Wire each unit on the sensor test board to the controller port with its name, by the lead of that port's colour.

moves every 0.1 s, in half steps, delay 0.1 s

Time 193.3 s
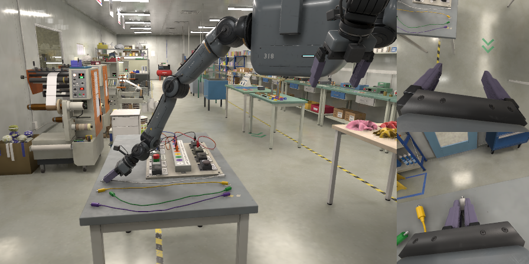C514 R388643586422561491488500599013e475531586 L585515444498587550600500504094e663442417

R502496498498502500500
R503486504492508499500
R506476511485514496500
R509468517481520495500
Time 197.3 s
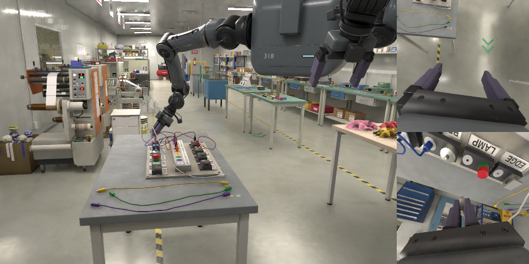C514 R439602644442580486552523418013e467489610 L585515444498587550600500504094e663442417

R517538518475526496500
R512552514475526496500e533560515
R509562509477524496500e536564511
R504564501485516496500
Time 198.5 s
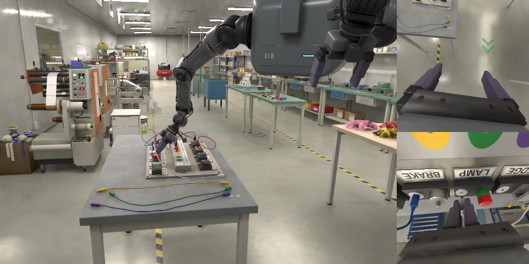C514 R442627647441579481532502405013e484514615 L585515444498587550600500504094e663442417

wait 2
R500508502498500500500
R500514502496500503500
R502514500
R500512500
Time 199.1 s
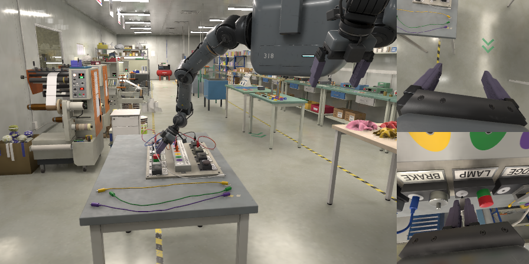C514 R442629648441578480532500405013e487518616 L586515444498587550600500504094e663442417

R500510500
R504510499
R506512499500500498500
R504514499
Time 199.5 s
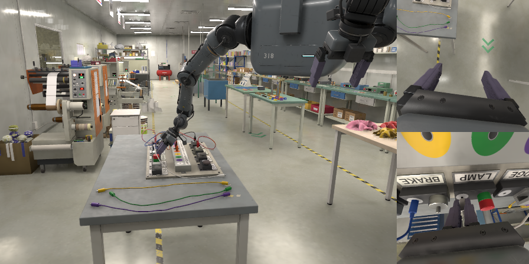C514 R442631648440578480532500405013e490520616 L585515444498587550600500504094e663442417

R504516499499502496500
R506520497
R507522495500500500500
R509522495499500504500
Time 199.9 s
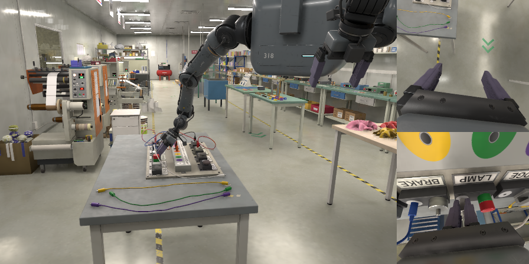C514 R442632648440577479532500405013e492522616 L585515444498587550600500504094e663442417

R511522494504502499500
R511526494509502491500
R513530494505500483500
R515532496501502480500
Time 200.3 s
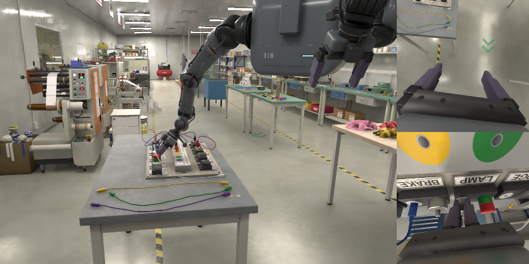C514 R442633648439577481532501405013e491521616 L585516445498587550600500504094e663442417

R515534496500502486500
R514530496499500496500
R508514497502500498500
R502498500503500495500
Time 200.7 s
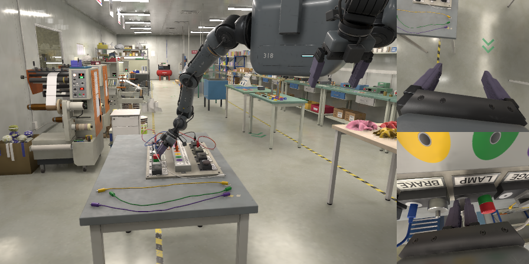C514 R442633648440577479532499405013e491521616 L585516445498587550600500504094e663442417

R500494500
hold
R500494500500500500500
hold
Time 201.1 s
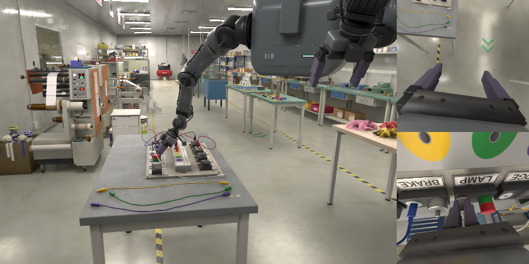C514 R442633648442579480532500405013e489520616 L585515444498587550600500504094e663442417

hold
R500498502500500500511
R500500500
R500502500
hold
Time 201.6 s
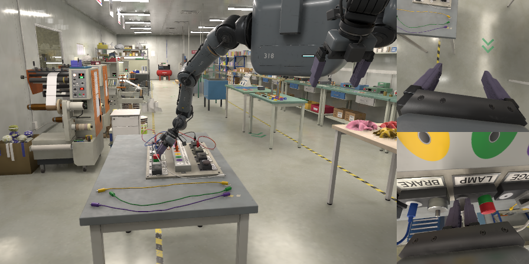C514 R442633648442579481532500405020e489520616 L585515444498587550600500504094e663442417

hold
hold
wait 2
R504492501
R509478503500500500497
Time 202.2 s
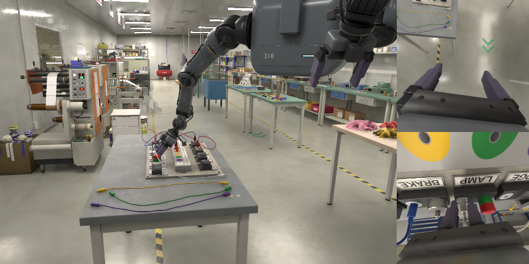C514 R443632648442579481532500405024e489519616 L586515444498587550600500504094e663442417

R511456506e464464502
R517440505e455452499
R521424505500500498500
R525416502501500492500
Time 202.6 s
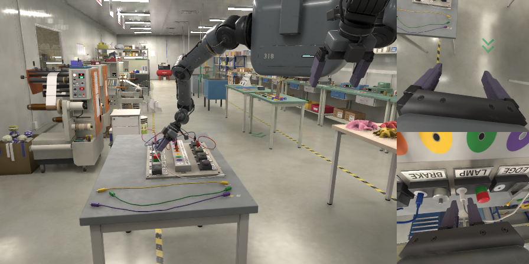C514 R446620649443580481531500405021e479508615 L586515444498587550600500504094e663442417

R528418496503500483500
R532428487508500472500
R539446476509500466500
R543464467509500464500
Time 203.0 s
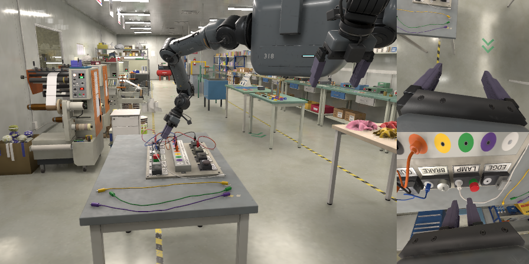C514 R453604646458590486531500405021e466487610 L585515444498587550600500504094e663442417

R552486457508500462500
R559498450510502462500
R560504446510502462500
R562504446510500462500
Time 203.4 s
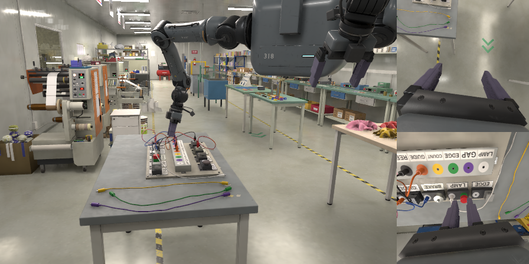C514 R466602636483598494529499404021e460471603 L585515444498587550600500504094e663442417

R562502446510500462500
R562502446510502462500
R562508446510502462500
R563512448510502462500
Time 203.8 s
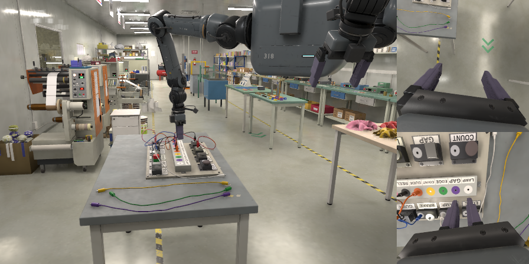C514 R479602624511599501528498404021e458463598 L585515444498587550600500504094e663442417

R561520448510502462500
R559528448511502464500
R560536446511502464500
R559544448511502464500
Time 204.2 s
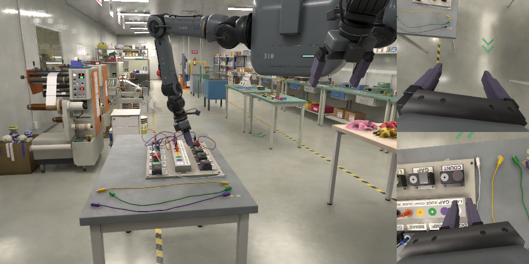C514 R493608612538592508526498404021e458468599 L585515444498587550600500504094e663442417

R555550451511502464500
R550550456511500464500
R543546463511500466500
R536542472511502466500
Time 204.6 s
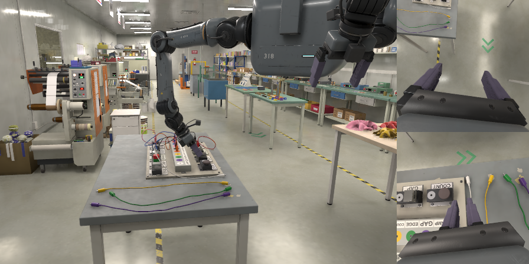C514 R504619603561578514525499403021e461489603 L585515444498587550600500504094e663442417

R529534481511502468500
R520526485510500472500
R511516492505500481500
R504510499503500491500
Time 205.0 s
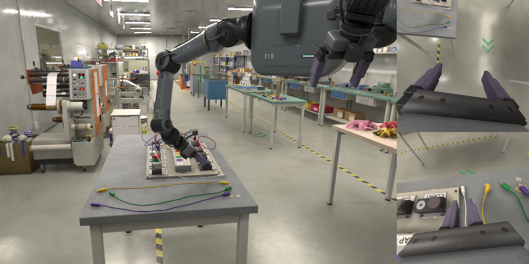C514 R509625599576563518524499403021e466508600 L586515444498587550600500504094e663442417

R501504504
hold
R500500500500500500500
hold
hold
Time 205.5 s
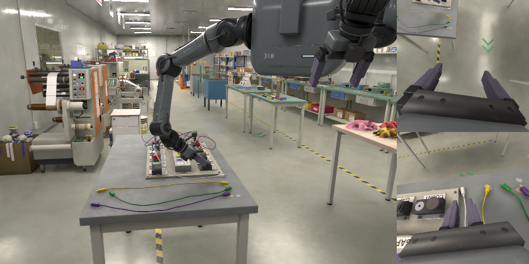C514 R509625599576562518524500403021e466509600 L586515444498587550600500504094e663442417

R508500501
R518502501500498500500
R533512505
R547524505500498498500
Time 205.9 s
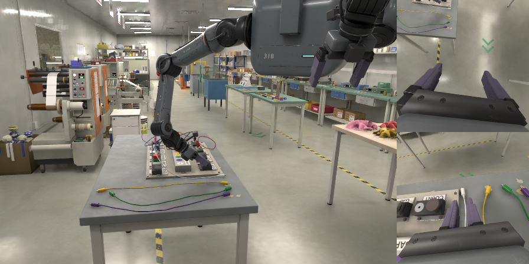C514 R511626599576562519524500403021e467510600 L585515444498587550600500504094e663442417

R556540507
R554550506500496500500
R539542506
R523530503
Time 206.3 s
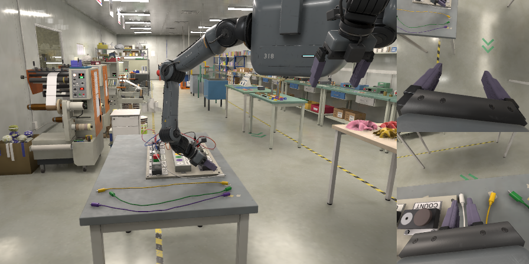C514 R523635601576561521526500404021e472519599 L586515444498587550600500504094e663442417

R508516501
R502504500
hold
hold
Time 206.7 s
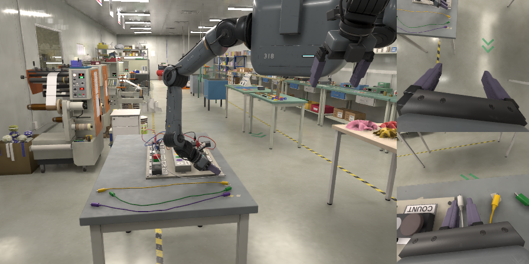C514 R525638601576561521527500404021e473521599 L586515444498587550600500504094e663442417

hold
R500500500
R500506500
R498516502502500500500
R498520500
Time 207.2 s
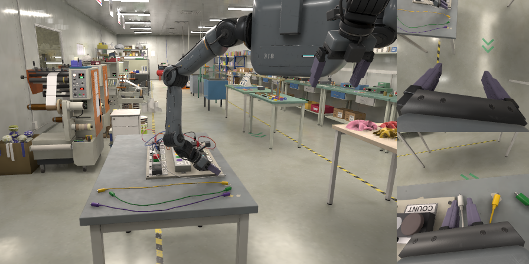C514 R525639601576561521527500404021e474523598 L585515444498587550600500504094e663442417

R500518500
R500512502
R500506502
hold
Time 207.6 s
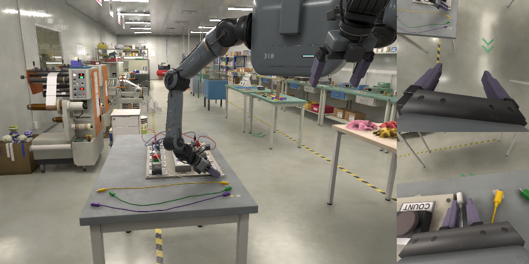C514 R525642601576561521527500404021e475525597 L586515444498587550600500504094e663442417

hold
R500500500498500500479
hold
R500500500500500502500
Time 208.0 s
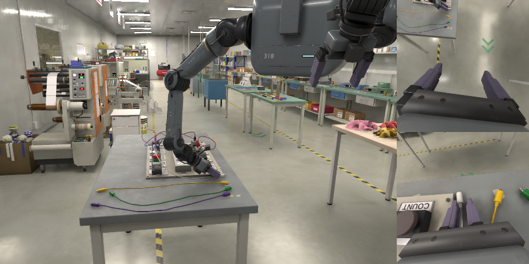C514 R525642601576561521527500404021e475525597 L585515444498587550600500504094e663442417

hold
hold
hold
R501500496
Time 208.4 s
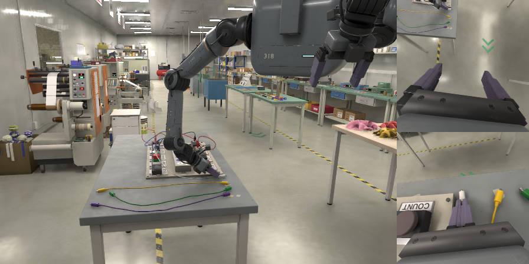C514 R525642601576562521527500404002e475525597 L585515444498587550600500504094e663442417

R502500490
R505500483
R507498479
R505498483
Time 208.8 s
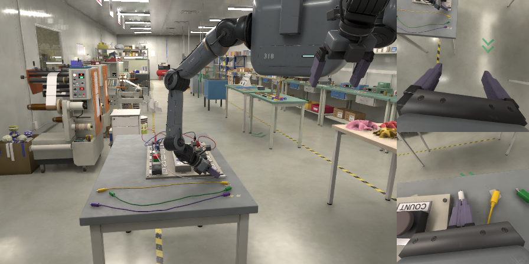C514 R526642598576562521527500404002e475525597 L586515444498587550600500504094e663442417

R502500488
hold
hold
hold
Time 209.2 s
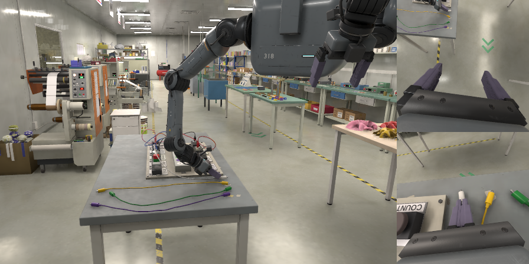C514 R526642596576562521527500404002e475525596 L586515444498587550600500504094e663442417

R500500500500500500531
hold
hold
hold
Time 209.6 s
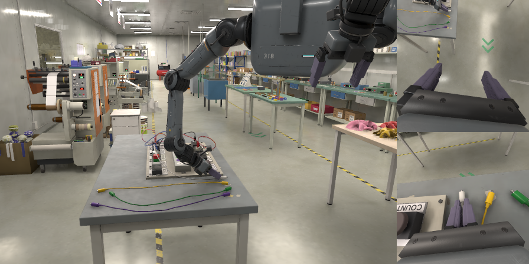C514 R526642596576562521527500404023e475525596 L585515444498587550600500504094e663442417

hold
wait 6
R502494502
R509486503
R519480505
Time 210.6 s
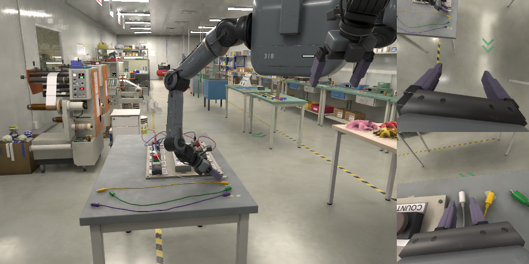C514 R526641597576562521527500404033e475524597 L586515444498587550600500504094e663442417

R530478508
R521486505
Re496496499
hold
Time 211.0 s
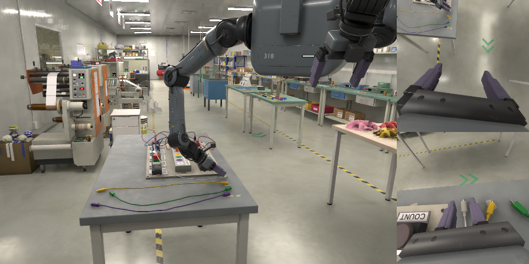C514 R531638598576562521527500404033e474521599 L586515444498587550600500504094e663442417

hold
R505516503500504498500
R505528503500508498500
R504526501
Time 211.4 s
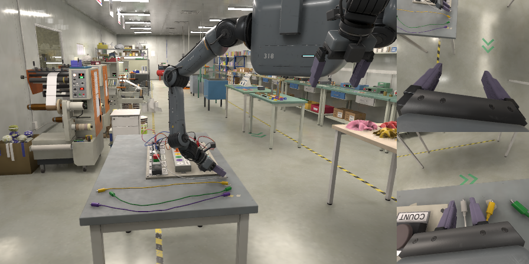C514 R531640598576561519525500403033e476524598 L585515444498587550600500504094e663442417

R500518500
R500510498
hold
hold
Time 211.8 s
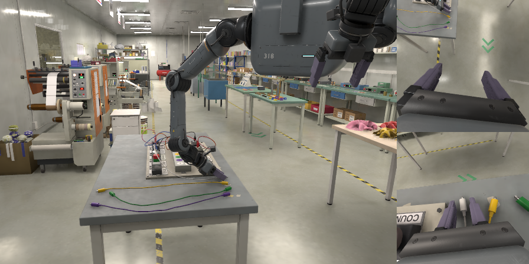C514 R531643598577561518523500403033e477526597 L585515444498587550600500504094e663442417

R500502500500500500467
hold
hold
hold
hold
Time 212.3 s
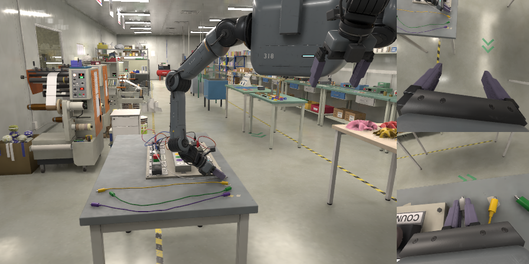C514 R531643598577561518523500403014e477526597 L585515444498587550600500504094e663442417

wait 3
R500496500
R498488500499500504500
R492476503500504510500
R487464506501506518500
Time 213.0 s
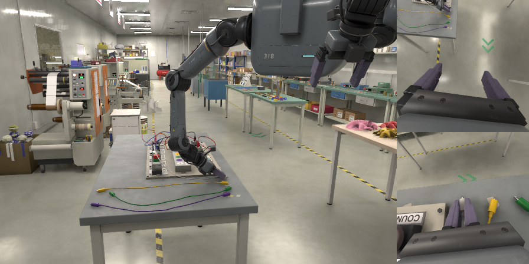C514 R531641598576563518523500403014e475522600 L586515444498587550600500504094e663442417

R477452510502508526500
R471440511503510532500
R464428514501510534500
R458420515501510534500
